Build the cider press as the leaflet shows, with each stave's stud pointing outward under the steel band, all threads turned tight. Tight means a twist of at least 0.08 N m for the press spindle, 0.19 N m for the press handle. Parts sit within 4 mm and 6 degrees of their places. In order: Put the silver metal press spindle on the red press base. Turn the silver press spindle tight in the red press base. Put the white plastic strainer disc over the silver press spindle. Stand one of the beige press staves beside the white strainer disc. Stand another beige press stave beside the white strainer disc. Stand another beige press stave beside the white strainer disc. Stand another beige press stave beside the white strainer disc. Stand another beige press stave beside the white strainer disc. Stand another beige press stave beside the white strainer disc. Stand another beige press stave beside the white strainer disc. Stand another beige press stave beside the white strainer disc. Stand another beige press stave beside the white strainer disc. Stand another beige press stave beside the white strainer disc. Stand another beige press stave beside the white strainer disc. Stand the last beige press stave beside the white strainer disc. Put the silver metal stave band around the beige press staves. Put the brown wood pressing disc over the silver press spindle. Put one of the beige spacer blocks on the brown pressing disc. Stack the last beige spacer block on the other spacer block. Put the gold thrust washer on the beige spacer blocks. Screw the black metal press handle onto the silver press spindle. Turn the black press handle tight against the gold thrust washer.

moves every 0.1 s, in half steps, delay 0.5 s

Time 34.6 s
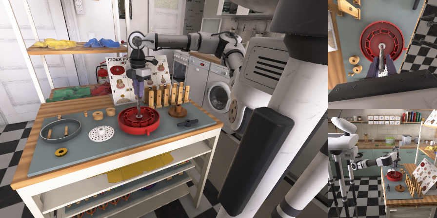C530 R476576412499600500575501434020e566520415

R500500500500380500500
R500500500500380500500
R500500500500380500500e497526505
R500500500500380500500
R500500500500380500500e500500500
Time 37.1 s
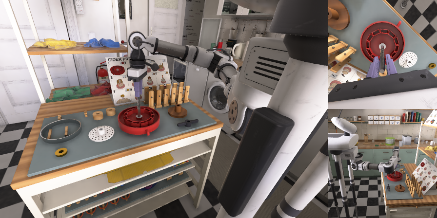C530 R476576412499600501484501401020e563538419

hold
R499500497500548500500
R499500497500594500500e506450492
R501500498500618500500
R501500498500620500500e507452490
R501500498500620500500
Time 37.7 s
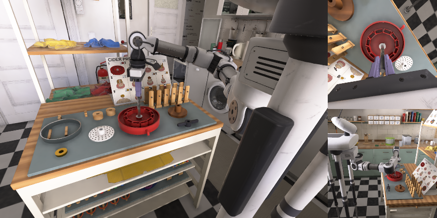C530 R476576412499600501495501400013e563538419

R501500498500620500500
R500500500500620500500
R501500498500620500500e503480495
R501500498500620500500
R503500499499620502500
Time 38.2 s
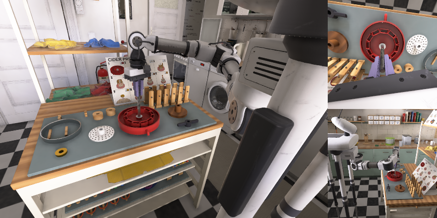C530 R476576412499600501423500436013e565530418

R503500499499620502500
R503500499499620502500
R503500499499620502500e504478493
R503500499499620502500e503496499
R503500499500620500500e504514505
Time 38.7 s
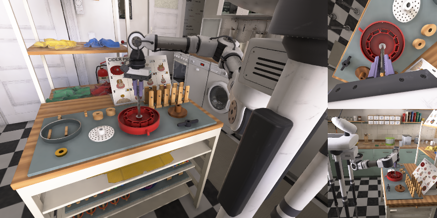C530 R475576412500600501403499524013e565524416

R503500499500620500500
R503500499500618500500e504506502
R504500497502620501500e504506502
R504500497502620501500
R504500497502620501500e504502500
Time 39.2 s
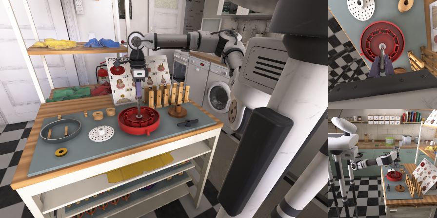C530 R475576412500600501482499598013e565518415

R504500497502618501500
R504500497502618501500e503496499
R502500496500620500500e504504502
R502500496500620500500
R502500496500620500500e502502501
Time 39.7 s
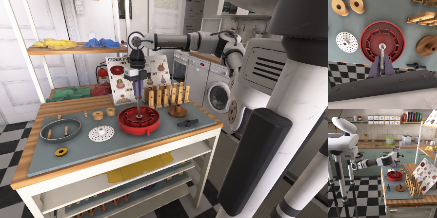C530 R475576412500600501576500565013e565519415

R502500496500620500500e502504501
R502500496500620500500
R501500498500612500510
R501500498500578500507
R501500498500532500500
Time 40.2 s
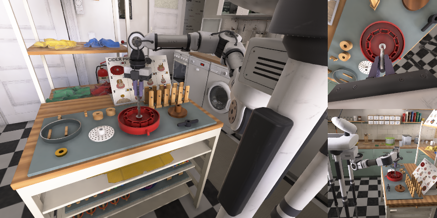C530 R476576412499600501594501467013e566519415

R501500498500470500500e503516506
R501500498500418500500
R500500500500390500500
R500500500500386500500
R500500500502386501500
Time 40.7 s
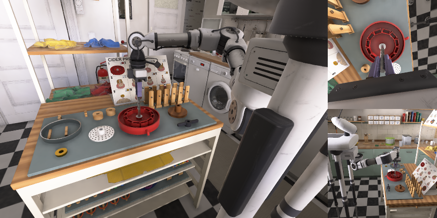C530 R476576412499600501539501408013e566515414

R500500500502386501500
R500500500501386498500e497534510
R498500499501386498500
R498502499500386500500
R500500500500386500500
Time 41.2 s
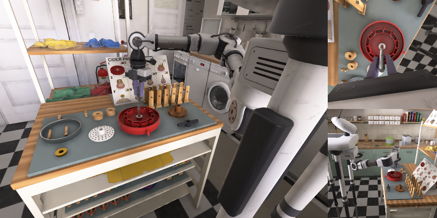C530 R476576412499600500585501448020e566521416

R500500500500386500500
R500500500500386500500
R500502500500386500500
R500500500500386500500
R500500500500386500500e500498500
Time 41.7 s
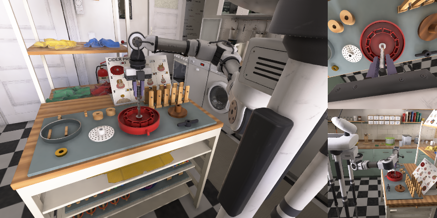C530 R476576412499600501586500552020e565529418

R500500500500386500500
R500500500502386501500
R500500500500386500500
R500500500500386500500e501492498
R500500500500392500480e502480496
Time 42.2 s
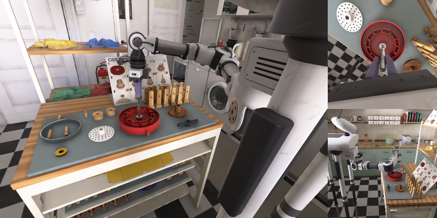C530 R476576412499600500503500600020e564534419

R500500500500424500500
R500500500500468500500
R503502499501530498500
R503502499500580500500
R503502499500608500500
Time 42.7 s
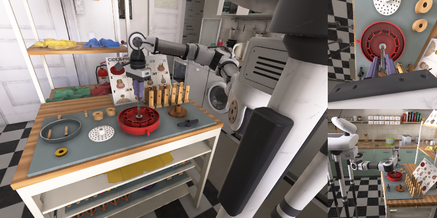C530 R476576412499600501418499557020e564534419

R503502499500614500500
R503502499500614500500
R503502499500614500500
R503502499500614500500
R504502497500614500500
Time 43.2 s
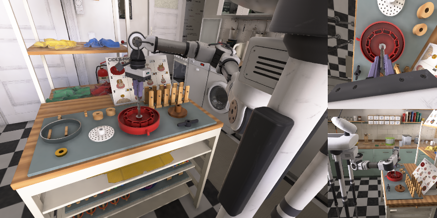C530 R475576412499600501424499565014e565531418

R504502497500614500500
R504502497500614500500
R504500497500616500500
R504502497500616500500e504496497
R504502497500616500500e502504501
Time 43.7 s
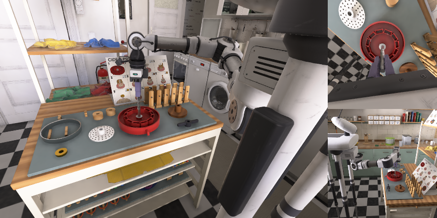C530 R475576412499600501511499599014e565525417

R503502499500608500500
R502500501500572500500
R502500501500532500500
hold
hold
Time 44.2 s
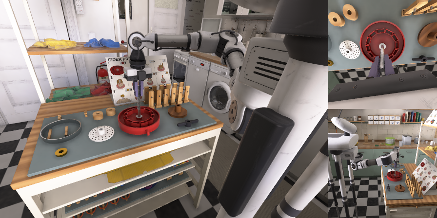C530 R476576412499600501588500547014e566518415

R502500501500502500513
hold
hold
hold
R500496500
R498476499e499518506
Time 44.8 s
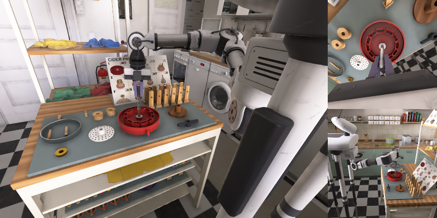C530 R476576412499600501600500508013e566517414

R498450499e497514505
R497422496502498501500e493488496
R493406492506494501503
R485422474513488500500
R474458459521480502505e473476490
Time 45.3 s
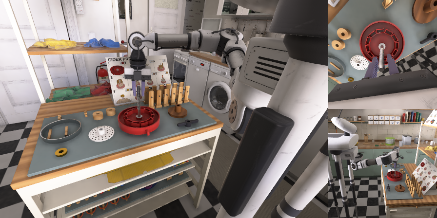C530 R476576412500600501600500507026e566517414

R468506449525476504500e470496497
R466542448527474505503e467518507
R463562451528474508500e461522509
R456570454527472510503e457526509
R452572463527472510500e450544512
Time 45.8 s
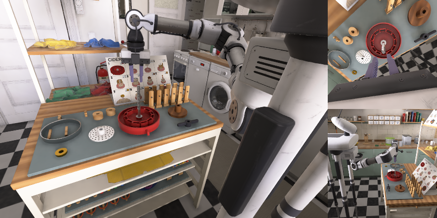C530 R474558408498600508599501513031e564513413

R446572469527474510500e444548511
R441572475526474514500e445538505
R436572480526472516505e448526500
R433570485526472516500e449528498
R430570487524474515503
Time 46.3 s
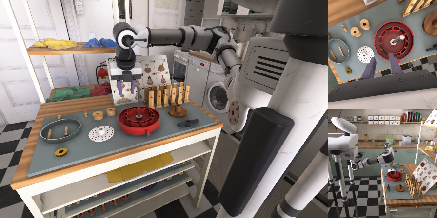C530 R464570397489595529594500535037e555515414

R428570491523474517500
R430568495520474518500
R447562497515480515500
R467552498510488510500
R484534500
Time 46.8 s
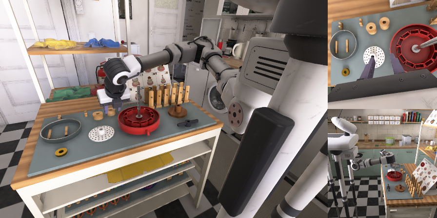C530 R450586392472585544584500554042e541525415

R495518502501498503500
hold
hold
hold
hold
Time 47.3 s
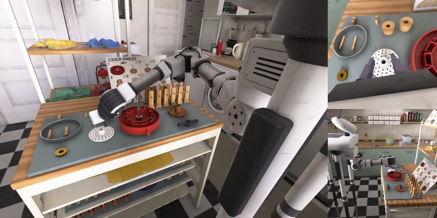C530 R435603390453573550572500569045e531534414

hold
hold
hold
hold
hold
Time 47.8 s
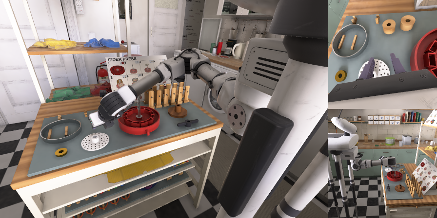C530 R434604390452573549572500569045e530536414

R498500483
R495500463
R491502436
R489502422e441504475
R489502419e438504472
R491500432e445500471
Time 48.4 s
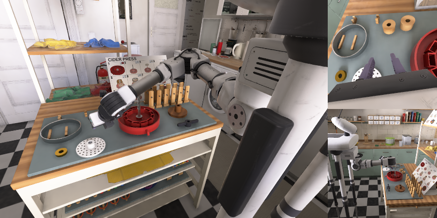C530 R434604390452573549572500569045e530536414

R494502452e463506480
R496500469
R497500485
hold
hold
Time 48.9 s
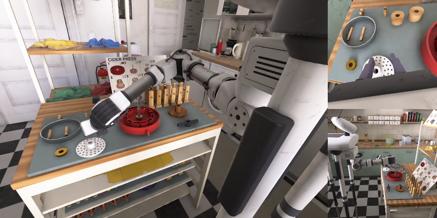C530 R432604375452572549572500569045e519537409

hold
hold
R500516500
R502532501
R502540501
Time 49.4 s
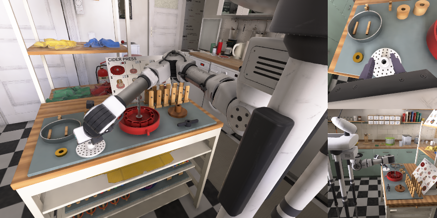C530 R431604368452573549572500569045e513538406

R500534500500500500460
R500522500500500500460
R500512500501500498460
hold
R501500498500500500464
hold
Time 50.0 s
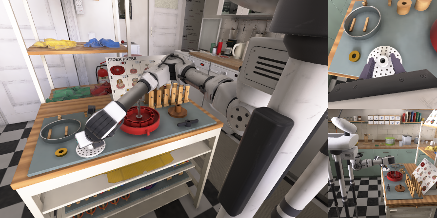C530 R431610368452573549572501569045e513541406

R500500500
hold
hold
hold
R500474500500498500500
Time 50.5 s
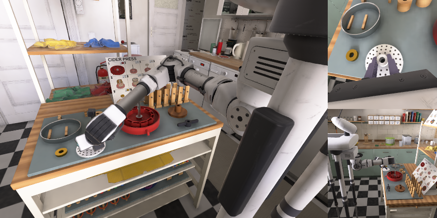C530 R431612368452573550572500569027e512543406

R501444503
R510412512500492500500
R519398524500486500500e566434526
R532398538500476500500e598430534
R542408549500468500500e628436536
R549420558500464500500e650454537
R554428560499462502500e662470527
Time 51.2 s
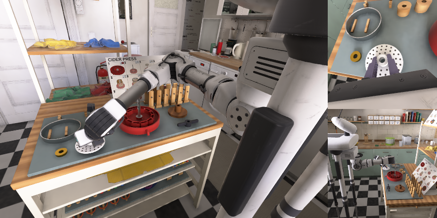C530 R431605368452573549571500570027e513540407

R556430561499460502500
R556432561500458500500
R556430561500458500500
R556432561500460500500
R557432560500460500500
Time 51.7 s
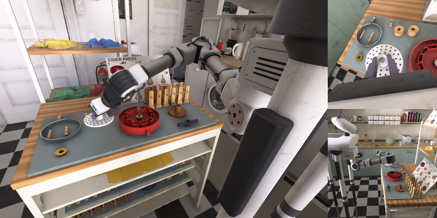C530 R440584378443573538555499584027e539525414

R557432560500460500500e593544486
R557432560500458500500
R558440561500458500500
R556462557500460500500
R552492551500464500500
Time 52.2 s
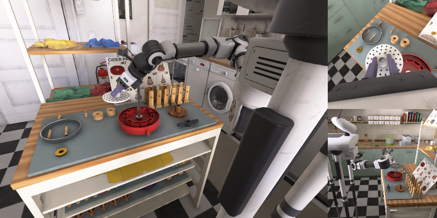C530 R456565394433573514519499598027e578522414

R534526534501476498500
R515546515501488498500
R502540501
R500522500
hold
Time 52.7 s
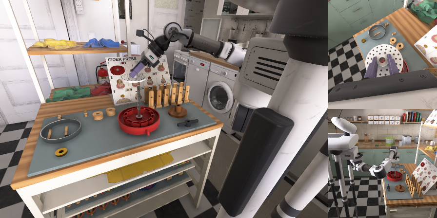C530 R471551409432573490485499599027e596534412

hold
hold
R500512500
R499522497
R499528497
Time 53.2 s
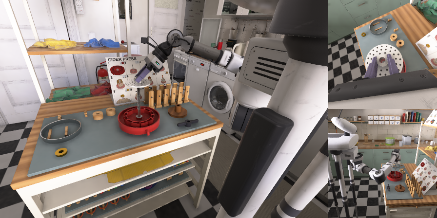C530 R474558412433573485477499597027e598543412

R500530500
R500550500
R500572500
R500586500
R500588500
R500590500
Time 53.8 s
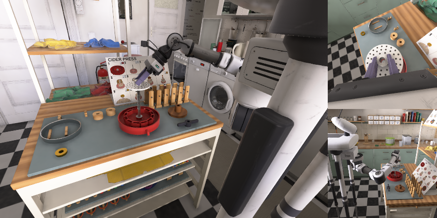C530 R474561412434573485477499597027e599545411

R500590500
R500586500
R500576500
R500556500
R500538500500500500513
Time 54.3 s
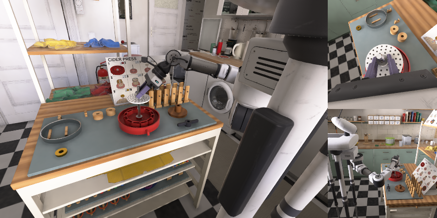C530 R474579412433573485477499597027e601554410

R500520500
hold
hold
hold
hold
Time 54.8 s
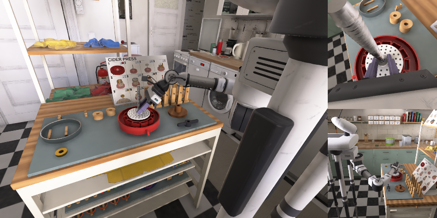C530 R474599412433573485477499597027e602564408

R500480500
R500458500
R500428500
R500406500
R499392502
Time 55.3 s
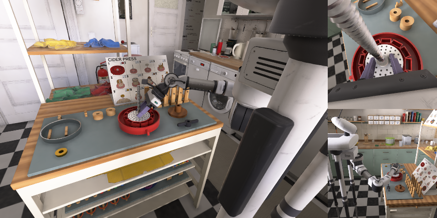C530 R474601412433573485477499597040e602566408

R499390502
R498390504
R499390506501498498500
R497394519502498492500
R492408532504496484497
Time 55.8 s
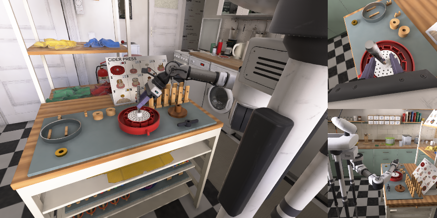C530 R474589412433573485477499597040e601559410

R485452553506492476500
R482498568509490471500
R489536576512490465500
R502552573513490464500
R516558572513490464495
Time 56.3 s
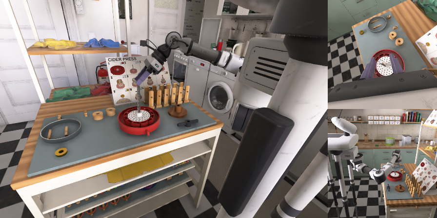C530 R474561414435575485476499597040e597543412

R526560570514490465493
R539558568514490465500
R547558566516490466500
R554554565515490467500
R554554560515490467497
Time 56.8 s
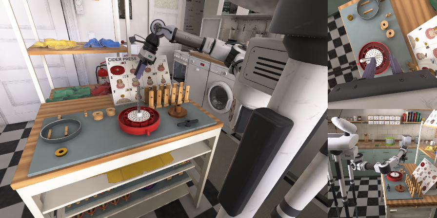C530 R472561431461591487467499594032e580531416

R542550545513492475500
R527546526508494484500
R514530512
R504516505
hold
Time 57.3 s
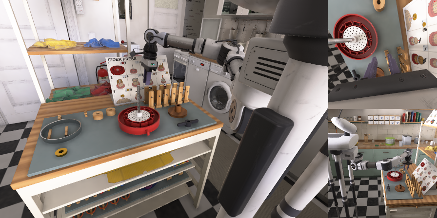C530 R482575448490599496459499591027e571528417

hold
hold
R501516498
R501532498
R501540498
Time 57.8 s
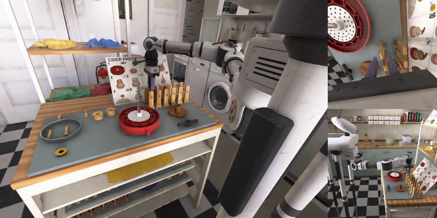C530 R487583453500600501456499590027e570529417

R500532500502500501473
R500520500
R500510500
R500504500
hold
hold
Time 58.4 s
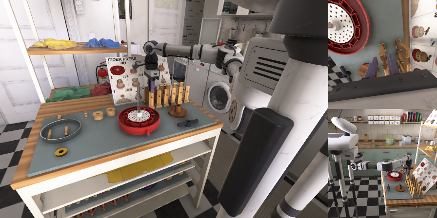C530 R487588453500600501456499590027e570532418

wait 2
R500480500
R501452498
R502420492
R507406479
R515412456
R525432432498500499500
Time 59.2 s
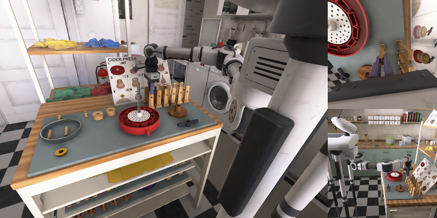C530 R487591453499600501456498590010e571533418

R529464411
R525490398
R513504391
R497508390
R481508390
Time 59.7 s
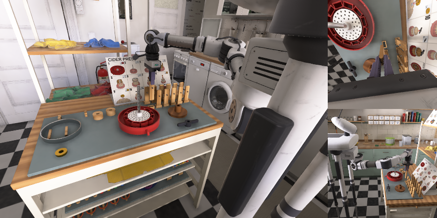C530 R489573448499600502456498590010e573524416

R471508392
R461508398
R459510408e450508512
R465518429e453534520
R477524454e466536518
